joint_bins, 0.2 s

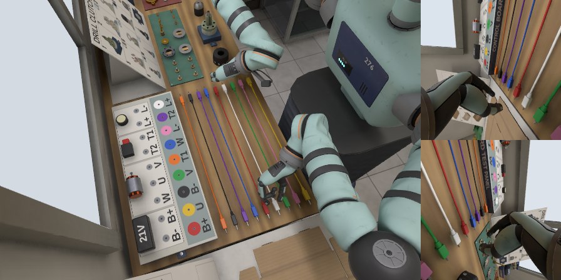R joints 91 56 -91 142 110 -155 153, 405 -213 77, 2 -61 -79, 100 5 -1, 11, tips 13 22 104, 13 55 105, 6 37 63. L joints 94 57 -93 142 107 -151 151, 405 214 78, 2 60 -80, -100 5 1, 11, tips 13 -23 105, 13 -55 105, 5 -37 62. Torso joints 181. Base. Camera 589 328 746, -11 -44 -89, -95 30 -3

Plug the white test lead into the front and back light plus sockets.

156 93 76 116 136 137 165 35 128 128 128 128 128 128 128 128 128 154 93 79 118 136 138 162 32 128 128 128 128 128 128 128 128 128 129 128 128 128
